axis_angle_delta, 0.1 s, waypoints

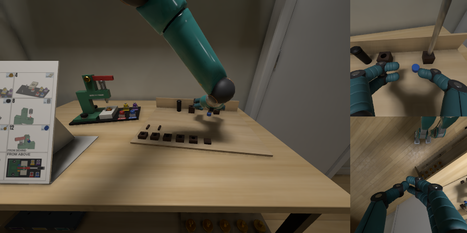R 332 -272 337, 0 1 -100, 0 100 1, 0, tips 0 -7 145, 12 3 146, -12 3 146. L 690 246 60, 73 42 -55, 44 -89 -10, 34, tips 0 26 130, 12 -25 131, -12 -25 131. Base. Head 37 26. Camera 181 55 268, 72 54 -44, 60 -80 0

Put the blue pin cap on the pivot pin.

right position: 0.0 0.0 0.0; rotation: -0.89 -0.06 -0.45 0.3; gripper: 0.1; thumb: 0.0 0.1 0.0; index: 0.0 -0.1 -0.1; middle: 0.0 -0.1 -0.1
left position: 1.1 -0.9 -0.9; rotation: 0.81 0.09 -0.57 5.5; gripper: 3.4; thumb: 0.0 0.0 0.0; index: 0.0 0.0 0.0; middle: 0.0 0.0 0.0
base: 0.1 0.0 0.0
head: -0.4 -0.3
